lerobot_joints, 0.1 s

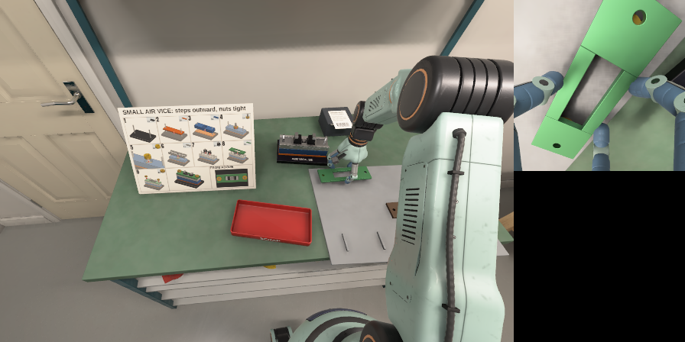R joints 17 45 88 2 43 -18, 535 -163 36, -1 0 -100, 100 0 -1, 66, tips 0 -46 147, 32 21 146, -32 21 146. Torso joints 315. Base. Head -5 52. Camera 44 203 700, 61 -5 -79, -9 -100 0
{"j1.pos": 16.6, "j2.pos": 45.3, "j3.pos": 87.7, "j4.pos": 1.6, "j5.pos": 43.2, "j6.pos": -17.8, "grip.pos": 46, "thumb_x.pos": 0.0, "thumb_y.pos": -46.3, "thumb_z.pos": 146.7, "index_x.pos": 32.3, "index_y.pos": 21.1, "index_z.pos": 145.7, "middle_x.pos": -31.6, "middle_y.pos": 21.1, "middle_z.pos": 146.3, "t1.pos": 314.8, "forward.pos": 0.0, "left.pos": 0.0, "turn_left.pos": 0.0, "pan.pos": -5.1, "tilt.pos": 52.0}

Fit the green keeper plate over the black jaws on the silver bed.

{"j1.pos": 16.6, "j2.pos": 45.2, "j3.pos": 87.8, "j4.pos": 1.6, "j5.pos": 43.2, "j6.pos": -17.8, "grip.pos": 34, "thumb_x.pos": 0.0, "thumb_y.pos": -32.5, "thumb_z.pos": 144.0, "index_x.pos": 24.4, "index_y.pos": 12.2, "index_z.pos": 143.3, "middle_x.pos": -22.7, "middle_y.pos": 12.4, "middle_z.pos": 142.9, "t1.pos": 314.9, "forward.pos": 0.0, "left.pos": -0.1, "turn_left.pos": 0.0, "pan.pos": -5.1, "tilt.pos": 52.0}
